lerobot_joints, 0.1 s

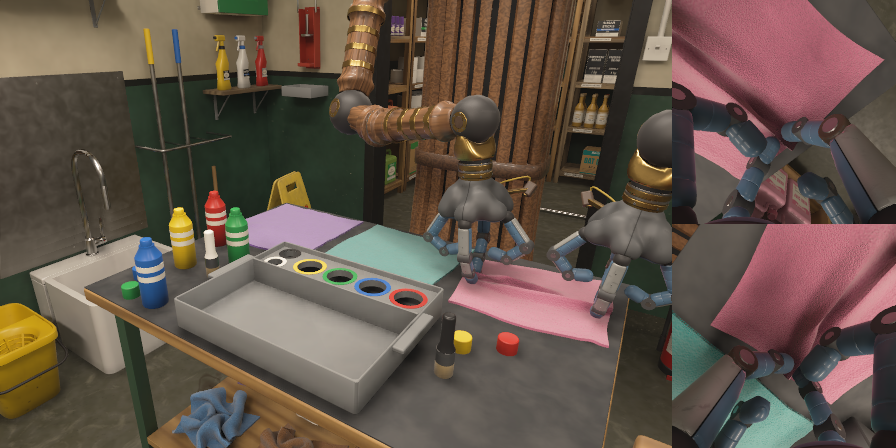R joints 9 19 -72 96 20 -94 66, 430 179 22, 1 12 -99, 100 0 1, 2, tips 0 2 171, 34 0 132, 1 23 181, -34 0 132. L joints 97 57 -124 113 52 -73 30, 429 392 20, 0 -13 -99, -100 1 0, 10, tips 0 10 175, 35 0 132, 1 -20 179, -34 0 132. Torso joints 504. Base. Camera 1231 398 428, -77 -52 -37, -56 83 0
{"right_j1.pos": 9.1, "right_j2.pos": 18.7, "right_j3.pos": -71.7, "right_j4.pos": 95.6, "right_j5.pos": 20.5, "right_j6.pos": -94.5, "right_j7.pos": 65.6, "right_grip.pos": 1, "right_thumb_x.pos": 0.0, "right_thumb_y.pos": 1.6, "right_thumb_z.pos": 171.2, "right_index_x.pos": 34.0, "right_index_y.pos": 0.1, "right_index_z.pos": 132.2, "right_middle_x.pos": 0.7, "right_middle_y.pos": 22.9, "right_middle_z.pos": 180.8, "right_ring_x.pos": -34.1, "right_ring_y.pos": 0.0, "right_ring_z.pos": 132.2, "left_j1.pos": 96.5, "left_j2.pos": 57.5, "left_j3.pos": -123.7, "left_j4.pos": 112.8, "left_j5.pos": 52.2, "left_j6.pos": -73.3, "left_j7.pos": 29.7, "left_grip.pos": 5, "left_thumb_x.pos": 0.0, "left_thumb_y.pos": 9.6, "left_thumb_z.pos": 174.9, "left_index_x.pos": 34.5, "left_index_y.pos": -0.2, "left_index_z.pos": 132.0, "left_middle_x.pos": 0.8, "left_middle_y.pos": -19.8, "left_middle_z.pos": 178.7, "left_ring_x.pos": -34.0, "left_ring_y.pos": -0.2, "left_ring_z.pos": 132.2, "t1.pos": 504.2, "forward.pos": 0.0, "left.pos": 0.0, "turn_left.pos": 0.0}

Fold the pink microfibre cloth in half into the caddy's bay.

{"right_j1.pos": 9.0, "right_j2.pos": 18.7, "right_j3.pos": -71.7, "right_j4.pos": 95.4, "right_j5.pos": 20.8, "right_j6.pos": -94.5, "right_j7.pos": 65.6, "right_grip.pos": 0, "right_thumb_x.pos": 0.0, "right_thumb_y.pos": 3.9, "right_thumb_z.pos": 169.6, "right_index_x.pos": 34.1, "right_index_y.pos": 0.0, "right_index_z.pos": 132.9, "right_middle_x.pos": -0.3, "right_middle_y.pos": 12.1, "right_middle_z.pos": 175.7, "right_ring_x.pos": -34.2, "right_ring_y.pos": 0.1, "right_ring_z.pos": 132.9, "left_j1.pos": 96.4, "left_j2.pos": 57.5, "left_j3.pos": -123.7, "left_j4.pos": 112.7, "left_j5.pos": 52.3, "left_j6.pos": -73.5, "left_j7.pos": 29.7, "left_grip.pos": 10, "left_thumb_x.pos": 0.0, "left_thumb_y.pos": 19.6, "left_thumb_z.pos": 176.9, "left_index_x.pos": 34.7, "left_index_y.pos": -0.2, "left_index_z.pos": 132.0, "left_middle_x.pos": -0.3, "left_middle_y.pos": -19.3, "left_middle_z.pos": 178.6, "left_ring_x.pos": -34.0, "left_ring_y.pos": -0.2, "left_ring_z.pos": 132.8, "t1.pos": 503.9, "forward.pos": 0.0, "left.pos": 0.0, "turn_left.pos": 0.0}
